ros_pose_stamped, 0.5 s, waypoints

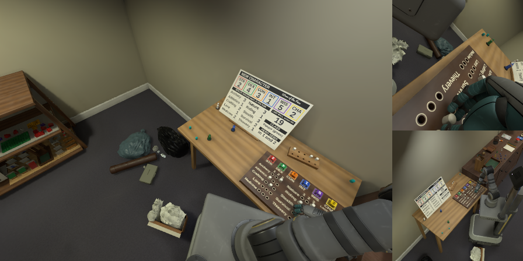R 224 -199 787, -1 0 -100, 50 87 0, 15, tips 13 26 105, 20 55 105, 5 53 106. Base. Camera 10 181 1483, 58 19 -80, 31 -95 0
pose: {position: {x: 0.2243, y: -0.1990, z: 0.7867}, orientation: {x: -0.258, y: -0.966, z: 0.001, w: 0.005}}
gripper: {position: 0.0155}
thumb: {thumb_x: 0.0130, thumb_y: 0.0259, thumb_z: 0.1045}
index: {index_x: 0.0203, index_y: 0.0546, index_z: 0.1048}
middle: {middle_x: 0.0055, middle_y: 0.0533, middle_z: 0.1056}
base: {forward: 0.0000, left: 0.0000, turn_left: 0.000}

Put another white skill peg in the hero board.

pose: {position: {x: 0.2278, y: -0.2003, z: 0.8144}, orientation: {x: -0.262, y: -0.965, z: 0.001, w: 0.005}}
gripper: {position: 0.0188}
thumb: {thumb_x: 0.0130, thumb_y: 0.0240, thumb_z: 0.1045}
index: {index_x: 0.0203, index_y: 0.0548, index_z: 0.1048}
middle: {middle_x: 0.0055, middle_y: 0.0551, middle_z: 0.1057}
